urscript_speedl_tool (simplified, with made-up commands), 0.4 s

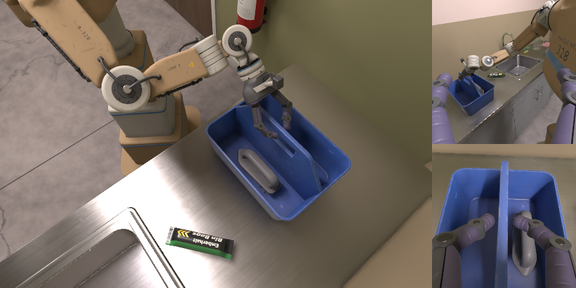R 140 586 326, 46 66 -59, -79 0 -61, 22, tips 0 -20 146, 0 19 147. L -96 272 895, -12 7 -99, -99 6 12, 126, tips 0 75 146, 0 -74 147. Camera 793, -3 90 44, 100 3 0

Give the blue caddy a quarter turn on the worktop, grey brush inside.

right: speedl(in_tool([-0.002, 0.000, -0.001, 0.00, 0.00, 0.00]), a=5)
right: rq_move(224)
right: set_thumb([0.000, 0.011, 0.001])
right: set_index([0.000, -0.014, 0.000])
left: speedl(in_tool([0.000, 0.000, 0.000, 0.00, 0.00, 0.00]), a=5)
left: rq_move(0)
left: set_thumb([0.000, 0.000, 0.000])
left: set_index([0.000, 0.000, 0.000])
